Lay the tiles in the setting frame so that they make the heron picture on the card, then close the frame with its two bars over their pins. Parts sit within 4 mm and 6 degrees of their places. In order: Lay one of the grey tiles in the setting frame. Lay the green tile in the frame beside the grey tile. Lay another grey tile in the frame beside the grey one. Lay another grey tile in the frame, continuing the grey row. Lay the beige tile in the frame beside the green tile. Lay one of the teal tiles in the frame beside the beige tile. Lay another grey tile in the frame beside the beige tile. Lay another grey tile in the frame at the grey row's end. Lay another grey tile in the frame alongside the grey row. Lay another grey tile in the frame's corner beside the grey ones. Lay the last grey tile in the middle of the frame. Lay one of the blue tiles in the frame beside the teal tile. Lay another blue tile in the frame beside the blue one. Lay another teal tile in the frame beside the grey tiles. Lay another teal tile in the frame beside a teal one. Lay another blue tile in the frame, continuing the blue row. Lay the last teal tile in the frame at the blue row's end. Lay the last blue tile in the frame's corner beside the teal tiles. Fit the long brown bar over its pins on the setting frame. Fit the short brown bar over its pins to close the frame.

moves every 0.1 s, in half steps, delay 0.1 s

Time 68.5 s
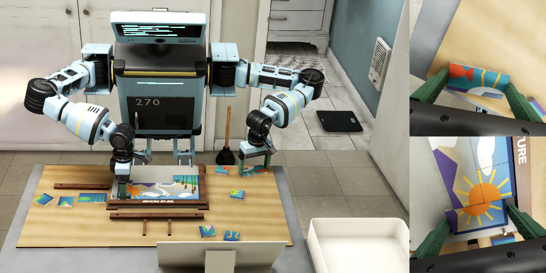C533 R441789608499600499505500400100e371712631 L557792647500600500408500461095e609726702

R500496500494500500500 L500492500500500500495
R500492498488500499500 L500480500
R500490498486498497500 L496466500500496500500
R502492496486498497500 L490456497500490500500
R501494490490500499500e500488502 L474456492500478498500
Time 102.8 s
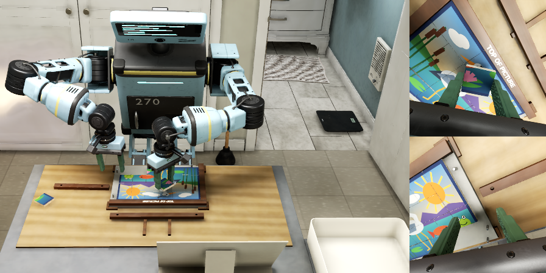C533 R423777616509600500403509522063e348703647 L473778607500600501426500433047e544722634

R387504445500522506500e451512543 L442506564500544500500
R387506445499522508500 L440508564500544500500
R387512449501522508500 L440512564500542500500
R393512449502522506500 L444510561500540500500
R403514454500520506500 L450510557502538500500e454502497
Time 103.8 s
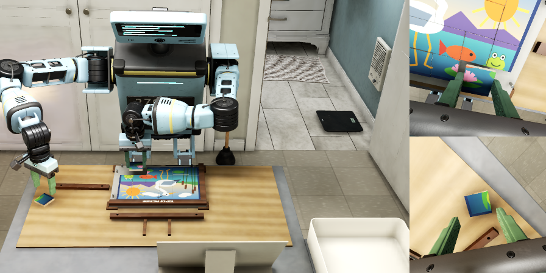C533 R375782593501600500414500552063e336709658 L448783634500600501400500491047e524724632

hold
hold
hold
R504516500 L502512500502500498500
R504532500500498500500 L504524502
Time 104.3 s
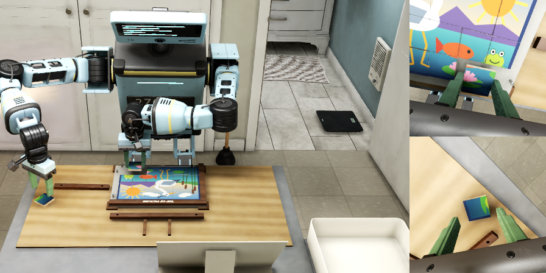C533 R374784593500600500415500553063e336710657 L448785635500600501400500493047e524724632

R502538500 L504526500
R500534500 L502520496
R500526500 L500514496
R500518500500500500480 L500506496500500500510
R500508500 L500502498500500500505
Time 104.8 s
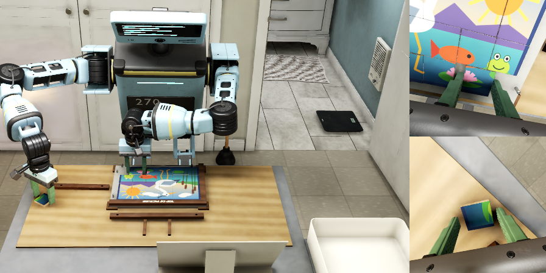C533 R374791593500600500415500552061e337713656 L448789634500600502400501493047e524727632

hold
hold
L500500500500500498500
L500496500499500490500
L502492500499500480500
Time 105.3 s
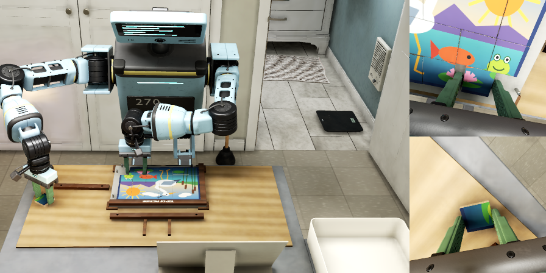C533 R374791593500600500415500552047e337713656 L448789634504600501400504493052e522726632

L504492500499500478500
R500498500 L506492500501500482500
R500488500 L512496501501500490500
R502474500 L516500501
R506460502500496500500 L516500501
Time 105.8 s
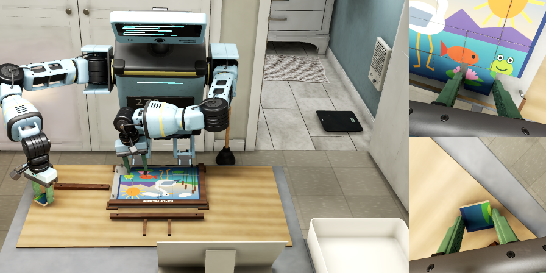C533 R374789593500600500415500552047e336712656 L450787634517599502402517493052e518724633

R510454507500492500500 L514500501
R519456513500480500500e497480510 L508500501
R531464520498468500500e500480506
R544472529498458500500e500482506 L496498500
R554480533496448500500 L492494499
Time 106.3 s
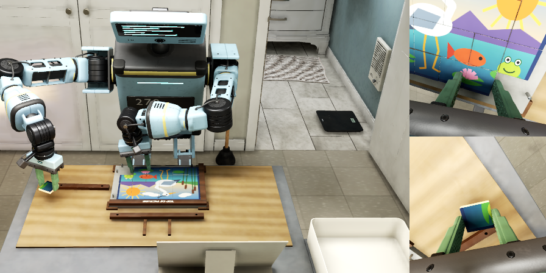C533 R383778598500600498403501526047e336707658 L452787634516599502402517493052e519724632

R562490540496442502500 L500478498500496500500
R564494540496438502500 L512464493498490500483e516472499
R565498542496438502500 L535462484496480502500
R563500542496438502500 L554468473494468504500
R563500542498438502500 L574476463494454504500
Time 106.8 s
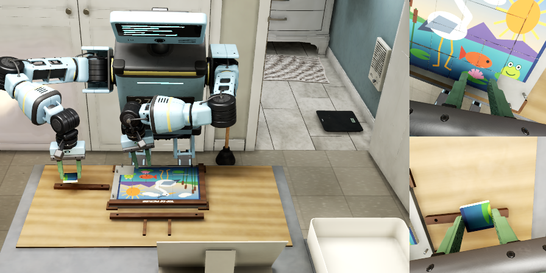C533 R398777609500600494404498473047e338706656 L458779631515599501404515477035e527719632

R566500540498438504500e521486477 L585484453494444506500
R566502540496438504500e528486474 L588492441494438506500
R565504542496438504500e530490472 L586496431492434505500
R563506542496438504500e536492468 L577500423492434505500
R563506542496438506500e542488465 L565500416494434506500
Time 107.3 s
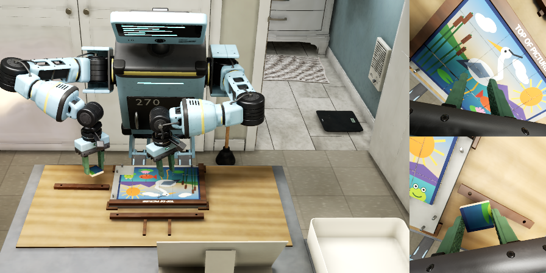C533 R418778621500599490440492420047e346703649 L483776612508600501437506423035e550718635

R563510542496438506500e546490463 L554502407496434506500
R561512542498440506500e548492463 L544504399496434506500
R558510538498442506500e556492463 L533502396496438506500
R554510535496448506500e552490467 L524504403496444506500
R546510529496458504500 L517504417496454504500
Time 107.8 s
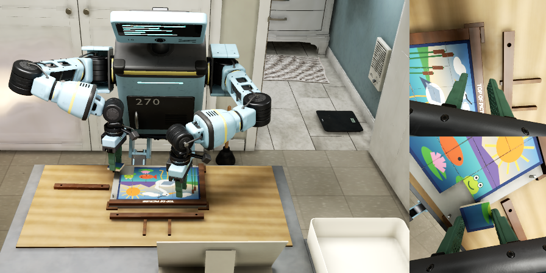C533 R434781632500599486491486401047e360700639 L494778585502600501490502400035e551720636

R535508522498468504500 L510508435498464504500
R521504513500478502500 L503502456498476502500
R511504509500486502500 L502502476498486500500
R506502504 L501500488
hold
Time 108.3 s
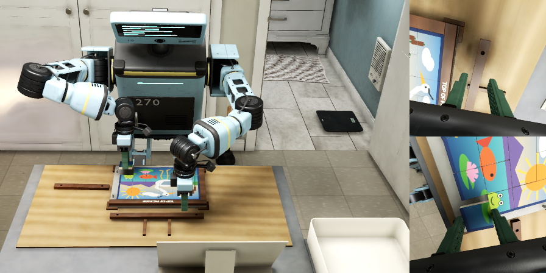C533 R439782635500599485506485401047e367700635 L495778577501600501507501400035e545722634

hold
hold
R496512500 L496516502500500502500
R496526500 L496532504e504512502
R500528498 L498542502500500502500e500516500
R504520498 L500538500e500516500
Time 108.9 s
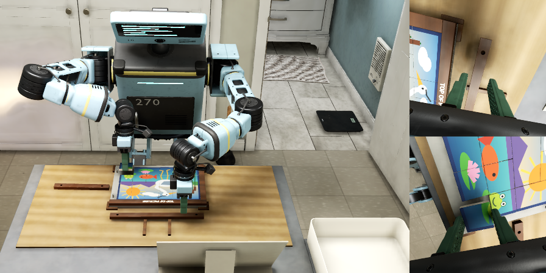C533 R438786634500599485506485401047e367703634 L494783577500600500507501400035e546724634

R504512500 L500530502
R502506502500500500510 L500518500500500500478
R502502500500500500505 L500508500
hold
hold
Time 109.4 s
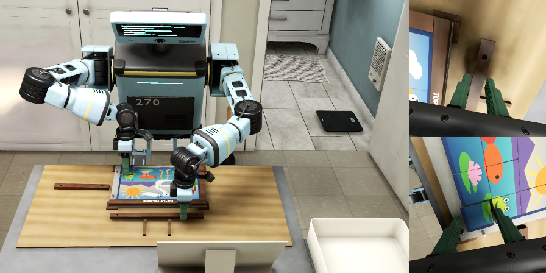C533 R439788634500599485506485401052e368704633 L494789577499600501507501400019e545726634

hold
R500500496 L500500500500500500493
R501500490 L500500500500500500504
hold
hold
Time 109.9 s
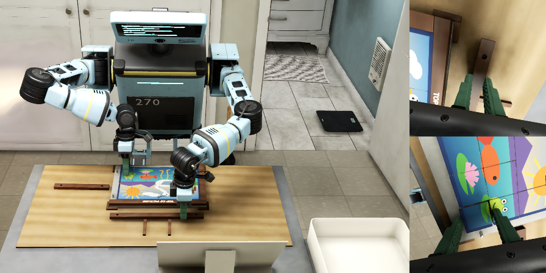C533 R439788633500599485506485401052e368704633 L494789577499600501507501400019e545726634

R500498504
R498494506500502500500
R496480504500506498500
R492468501500512498483 L500498500
R484466499502528496500e481480517 L500488500
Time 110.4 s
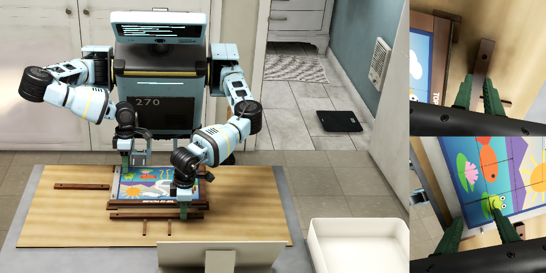C533 R438783634501599486498486401044e366702635 L494788577499600501507501400019e545726634

R474472498502546494500e467482522 L500474500
R464480496502562492500e456496525 L500466504
R454488495504576492500e448504529 L499468514
R450488491505584490500e448500535 L496462526
R450496491505588490500 L497474546
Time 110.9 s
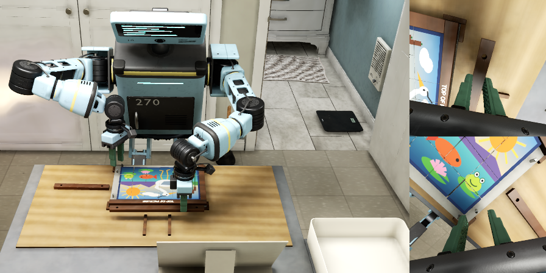C533 R426778632501599489436492424035e354700643 L494780582499600500507500400019e548722635

R451500489505590490500 L494480560
R451502487504592492500 L493488574
R453500483504592494500e460510532 L493492584
R455500481504590494500e468504532 L492496588e535490514
R455500479504590494500e470506530 L492498588
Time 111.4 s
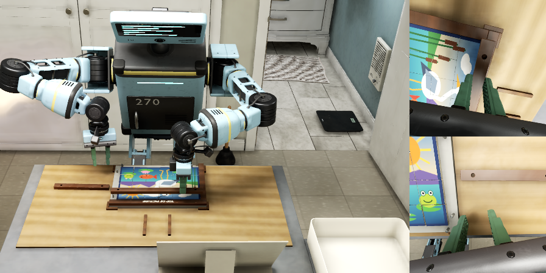C533 R414779629500600492400500491035e342704652 L492777600500600499507500400019e559719638

R455502475504592494500e474510526 L492500590
R458502471504592496500e481506521 L492502590
R460504469504590496500 L492504588
R462506468504590496500 L492508588
R464506466504590498500 L492510588502500500500
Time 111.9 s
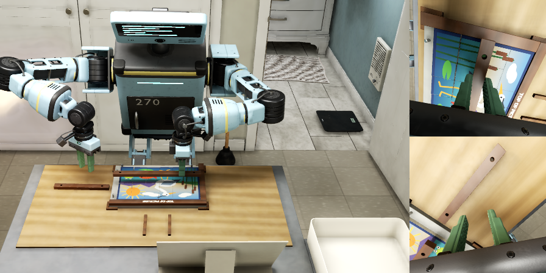C533 R402780620501600497436503576035e336707658 L490778627500600499507499400019e565719641

R466504466504586500500e496504504 L493512582
R470506468504578500500e498500502 L493512576
R476506472502564500500e500500500 L494512562
R479504479502550500500 L495510548
R487502485502532500500 L496506530
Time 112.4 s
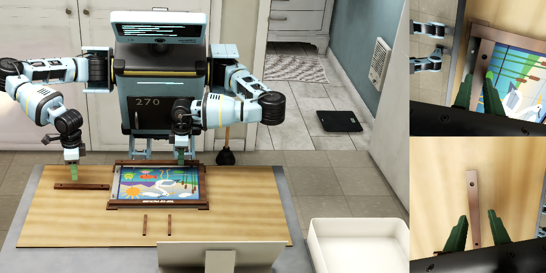C533 R395781613500600500489500599035e336708658 L488781643500600499507499400019e565721641

R493502492500518500500 L499506518
R498500496500508500500
R500500500 L500500502
hold
hold
L500500500
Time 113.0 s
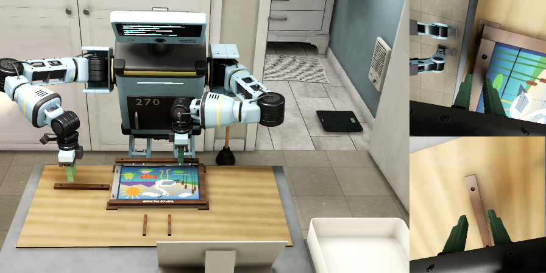C533 R394781612500600500497500600035e336708658 L488782645500600500507500400019e565721641

L498504500500500502500
L496510500
L498510498500500502500
L498508498
L500508500500500502500
L500508502
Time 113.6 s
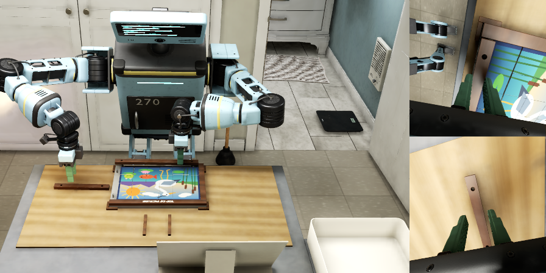C533 R394781612500600500497500600035e336708658 L488784645499600500507500400019e565723641

L500508500
L500506500e500496500
L500506500
L500506500
L500508502500500498500
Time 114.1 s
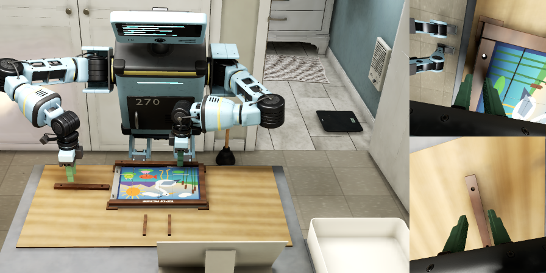C533 R394781612500600500497500600035e336708658 L488786645498600500507500400019e565724641

L500506502500500496500
L500504502
hold
hold
R500502500
R500516500
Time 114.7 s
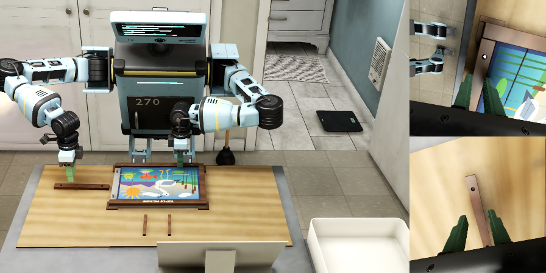C533 R394781612500600500497500600035e336708658 L488787646500600499507499400019e564724641

R502530502498502500500
R502536502
R500536500
R500528500e502506492
R500518500500500500478e504498494 L500500500500500500510
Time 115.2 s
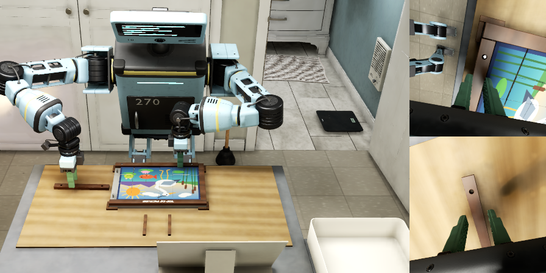C533 R395790612500600500498500600035e336711657 L488787646500600500507500400019e564724641

L500500500500500500507
hold
R500500500
R500498500 L500498500
R500488500500500500493 L500488500
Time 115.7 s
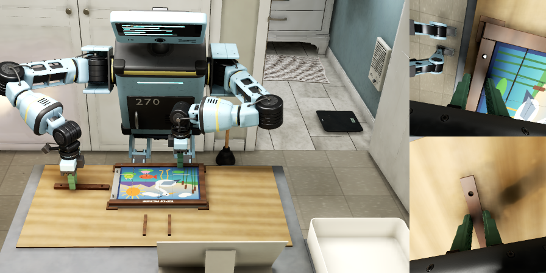C533 R395791612500600499498501600019e337711656 L488787646500600500507500400026e564724641

R500474500500498500504 L502476500
R504468500500494500500 L508472499
R510466501500488500500 L520474495500500500540
R522468497500474500500 L543474489500500500540
R534474496502460500500 L569474482502500500540
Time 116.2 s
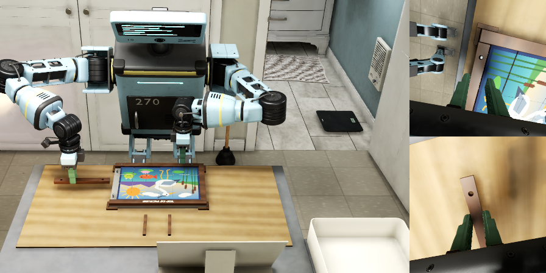C533 R397782612500600499487501599019e337708656 L493780644500600499507499400042e569720644

R546482495500444500500 L596476476502500500540
R557486494500432500500e534484466 L614476471500500500540
R563492494500424500500e545486459 L620478469500500500540
R567496492500420500500e545492459 L616482471
R567502492500418500500e551498457 L598486476
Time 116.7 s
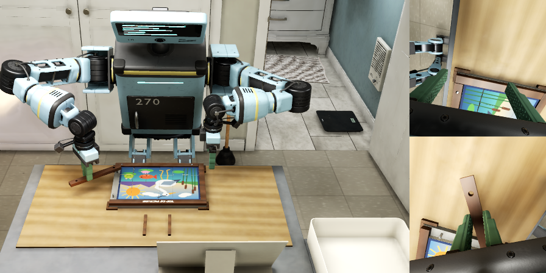C533 R414779610500600500424500565019e347705647 L525773637500600501507501400110e594718666

R565504492500418500500e549500461 L573488481
R561506492500422498500e548500465 L547492487
R555506493500430498500e542502471 L527496492
R546506495498442500500 L512500497
R536508496498456500500
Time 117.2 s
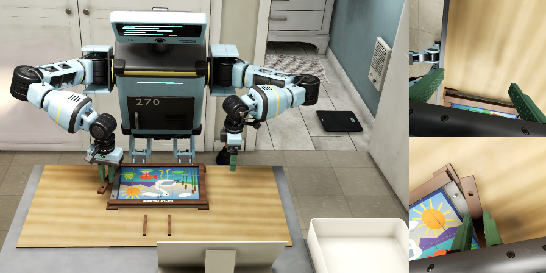C533 R428781608500600500401500510019e360705637 L535772634500600501507501400110e600718675

R522506497500470500500 L500500500
R512504499500484500500
R506502500500494500500
R502500500
hold
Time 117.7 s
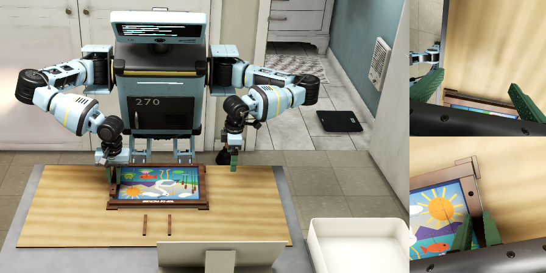C533 R432782608500600499400500495019e363706635 L535772634500600501507501400110e600718675

hold
R498502500502500500500
R498506502506498500500
R498508502506498500500
R500508500
R500508500
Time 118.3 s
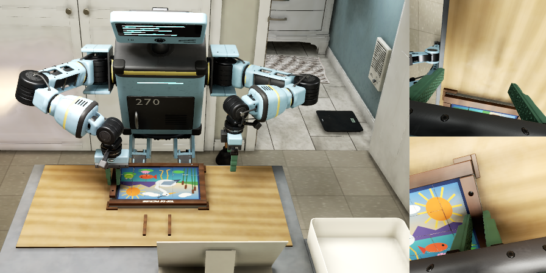C533 R431783608500600503400500494019e363707635 L535772634500600501507501400110e600718675

R500508500
R500508500
R500506500
R500506500
R500508500
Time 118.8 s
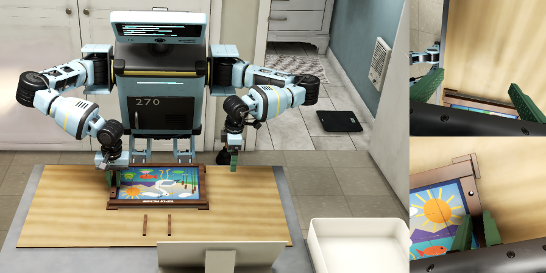C533 R432785608500600503400500494019e363708635 L535772634500600501507501400110e600718675

R500508500498500500500
R500508500494500500500
hold
hold
R500500500
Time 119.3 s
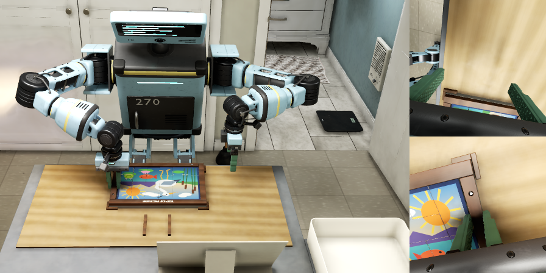C533 R432787608500600500400500494019e363709635 L535772634500600501507501400110e600718675

hold
hold
R500500500500500500510
R500500500500500500507
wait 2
R500494500
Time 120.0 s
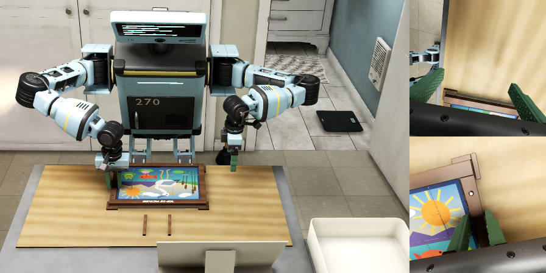C533 R432787608500600500400500494026e363709635 L535772634500600501507501400110e600718675

R500482500
R494474500
R484474499
R460472497500500500540
R428466495500500500540e441484540 Le500498500
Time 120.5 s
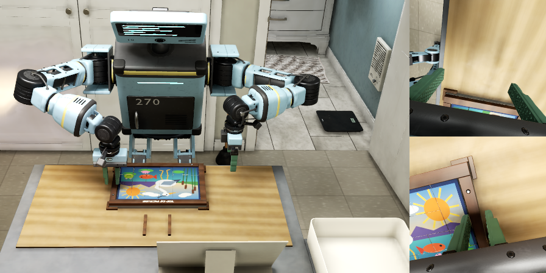C533 R425779608500600500400500494043e359706638 L535772634500600501507501400110e600718675

R410464494500500500540e431486552
R408466494500500500540e432496554
R424474497500500500540e449498545
R450482497500500500531
R476490497
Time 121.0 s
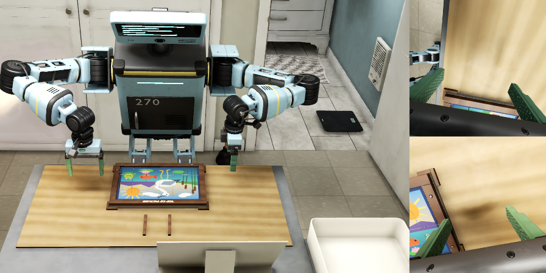C533 R406772607501600499400501494110e344705650 L535772634500600501507501400110e600718675

R492498499
R498500500
hold
hold
hold
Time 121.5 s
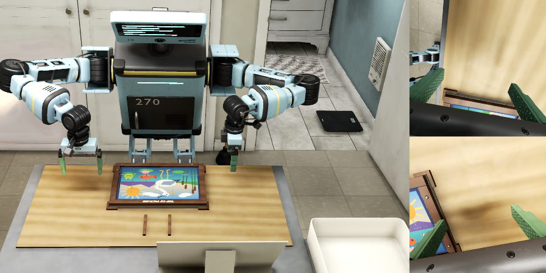C533 R405772607500600500400500494110e343705651 L535772634500600501507501400110e600718675

hold
hold
hold
hold
hold
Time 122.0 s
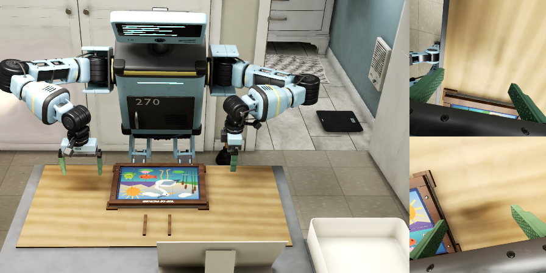C533 R405772607500600500400500494110e343705651 L535772634500600501507501400110e600718675

done
